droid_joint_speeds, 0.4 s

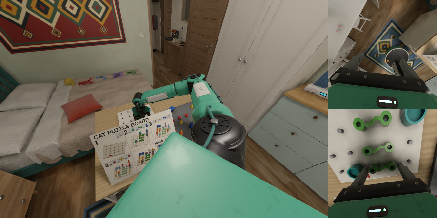R joints 67 64 -90 93 -102 69 -118, 560 -436 45, 1 0 -100, -50 -86 -1, 89. L joints 141 67 -125 99 110 -100 28, 519 460 447, 0 0 -100, 0 -100 0, 110. Torso joints 737. Base. Head -55 43. Camera 103 -68 696, 42 -60 -68, -82 -57 0

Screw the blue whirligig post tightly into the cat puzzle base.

[0.05, 0.10, 0.04, 0.08, 0.04, 0.08, -0.03, 0.19, 0.00, 0.00, 0.00, 0.00, 0.00, 0.00, 0.00, 0.00, 0.000, 0.000, 0.000, 0.000, 0.00, 0.00]
